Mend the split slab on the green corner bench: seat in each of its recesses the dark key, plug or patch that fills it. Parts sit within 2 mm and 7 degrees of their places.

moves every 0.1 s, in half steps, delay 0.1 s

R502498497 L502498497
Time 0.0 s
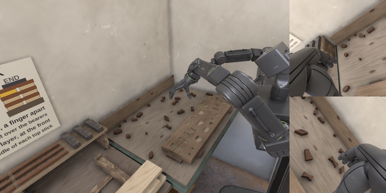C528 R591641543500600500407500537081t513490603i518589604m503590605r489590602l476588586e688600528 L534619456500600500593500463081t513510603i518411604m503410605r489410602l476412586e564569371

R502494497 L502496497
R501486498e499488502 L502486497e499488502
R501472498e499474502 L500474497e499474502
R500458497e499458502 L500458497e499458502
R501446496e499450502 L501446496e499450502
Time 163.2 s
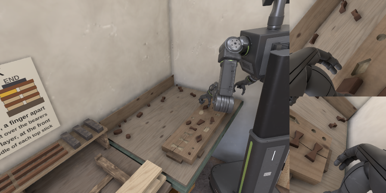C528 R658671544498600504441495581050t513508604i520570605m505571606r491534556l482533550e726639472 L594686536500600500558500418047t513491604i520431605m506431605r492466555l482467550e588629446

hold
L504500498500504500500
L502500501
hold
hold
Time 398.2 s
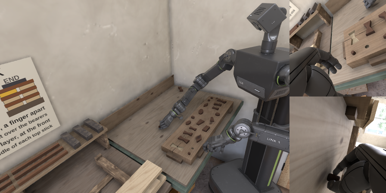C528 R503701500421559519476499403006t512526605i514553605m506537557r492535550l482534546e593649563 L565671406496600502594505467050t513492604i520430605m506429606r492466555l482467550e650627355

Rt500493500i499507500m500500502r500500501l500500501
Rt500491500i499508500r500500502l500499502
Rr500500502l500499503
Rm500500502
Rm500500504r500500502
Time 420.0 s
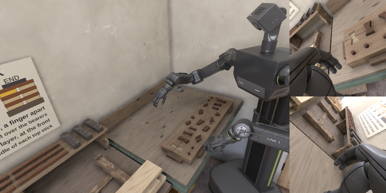C528 R505654500473596505422481440050t512508605i520571605m505571605r492533556l482533550e584640564 L565671406496600502594505467050t513492604i520430605m506429606r492466555l482467550e651627355

R481522698500526507500e578564497
R504542722502530504500e586560500
R530558740507534500500e590554501
R558568753511538498500e596546503
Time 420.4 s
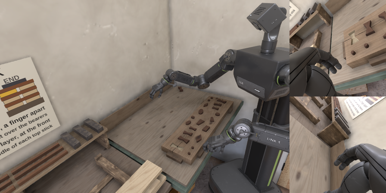C528 R501657536469595507415476453050t512508605i520571605m505571605r492533556l482533550e596651564 L565671406496600502594505467050t513492604i520430605m506429606r492466555l482467550e651627355

R589574758516538494500e599538502
R616574755519538491500e600530505
R639572742521538488500e598524504
R655562726522536486500e593516505
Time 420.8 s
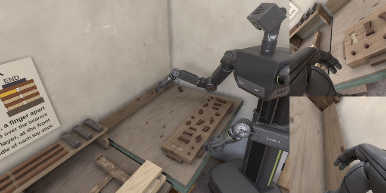C528 R516670580475595519406481471050t512508605i520571605m505571605r492533556l482533550e613658564 L565671406496600502594505467050t513492604i520430605m506429606r492466555l482467550e651627355

R664552703523534485500e588510504
R666540677523530485500e581504504
R658528650522526483500e572500502
R644518622518522486500e560498501
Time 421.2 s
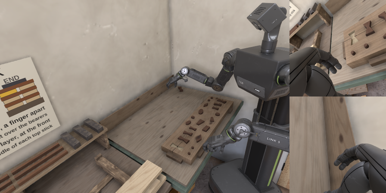C528 R540678611486593533402490485050t512508605i520571605m505571605r492533556l482533550e629660565 L565671406496600502594505467050t513492604i520430605m506429606r492466555l482467550e650627355

R621510596515518486500e549498500
R593506569513514489500e536498501
R562502544507510493500
R532500520505506496500
